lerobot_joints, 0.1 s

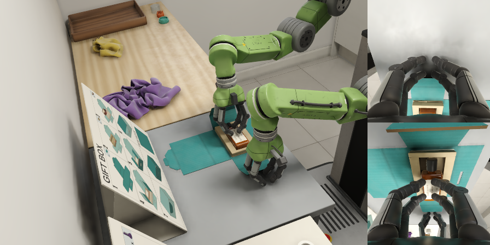R joints -16 -19 71 55 146 129 -28, 469 -33 51, 1 22 -98, -100 0 -1, 9, tips 18 -13 146, 18 12 146, -18 13 147, -18 -13 147. L joints -8 -19 59 68 124 139 -46, 459 160 18, 0 5 -100, 100 1 0, 11, tips 19 13 146, 18 -13 146, -18 -13 146, -18 13 146. Torso joints 687. Base. Camera 797 732 769, -17 -76 -63, -94 31 -12
{"right_j1.pos": -15.7, "right_j2.pos": -19.2, "right_j3.pos": 71.2, "right_j4.pos": 55.2, "right_j5.pos": 146.1, "right_j6.pos": 129.0, "right_j7.pos": -27.5, "right_grip.pos": 7, "right_thumb_x.pos": 18.4, "right_thumb_y.pos": -12.8, "right_thumb_z.pos": 146.4, "right_index_x.pos": 18.4, "right_index_y.pos": 12.3, "right_index_z.pos": 146.1, "right_middle_x.pos": -18.4, "right_middle_y.pos": 13.0, "right_middle_z.pos": 146.9, "right_ring_x.pos": -18.4, "right_ring_y.pos": -13.4, "right_ring_z.pos": 147.0, "left_j1.pos": -7.6, "left_j2.pos": -18.8, "left_j3.pos": 58.8, "left_j4.pos": 68.0, "left_j5.pos": 123.6, "left_j6.pos": 138.9, "left_j7.pos": -46.1, "left_grip.pos": 8, "left_thumb_x.pos": 18.5, "left_thumb_y.pos": 13.3, "left_thumb_z.pos": 146.3, "left_index_x.pos": 18.4, "left_index_y.pos": -13.2, "left_index_z.pos": 146.4, "left_middle_x.pos": -18.4, "left_middle_y.pos": -13.3, "left_middle_z.pos": 146.5, "left_ring_x.pos": -18.4, "left_ring_y.pos": 13.0, "left_ring_z.pos": 146.4, "t1.pos": 687.4, "forward.pos": 0.0, "left.pos": 0.0, "turn_left.pos": 0.0}

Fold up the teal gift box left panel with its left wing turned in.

{"right_j1.pos": -15.4, "right_j2.pos": -19.0, "right_j3.pos": 69.8, "right_j4.pos": 55.2, "right_j5.pos": 147.5, "right_j6.pos": 127.8, "right_j7.pos": -27.2, "right_grip.pos": 21, "right_thumb_x.pos": 18.4, "right_thumb_y.pos": -18.2, "right_thumb_z.pos": 148.5, "right_index_x.pos": 18.4, "right_index_y.pos": 24.0, "right_index_z.pos": 150.2, "right_middle_x.pos": -18.4, "right_middle_y.pos": 13.8, "right_middle_z.pos": 146.8, "right_ring_x.pos": -18.4, "right_ring_y.pos": -13.8, "right_ring_z.pos": 147.7, "left_j1.pos": -7.4, "left_j2.pos": -18.8, "left_j3.pos": 59.0, "left_j4.pos": 67.8, "left_j5.pos": 123.5, "left_j6.pos": 139.1, "left_j7.pos": -46.4, "left_grip.pos": 8, "left_thumb_x.pos": 18.5, "left_thumb_y.pos": 13.7, "left_thumb_z.pos": 146.4, "left_index_x.pos": 18.4, "left_index_y.pos": -12.7, "left_index_z.pos": 146.5, "left_middle_x.pos": -18.4, "left_middle_y.pos": -13.2, "left_middle_z.pos": 146.5, "left_ring_x.pos": -18.4, "left_ring_y.pos": 12.8, "left_ring_z.pos": 146.3, "t1.pos": 686.7, "forward.pos": 0.0, "left.pos": 0.0, "turn_left.pos": 0.0}
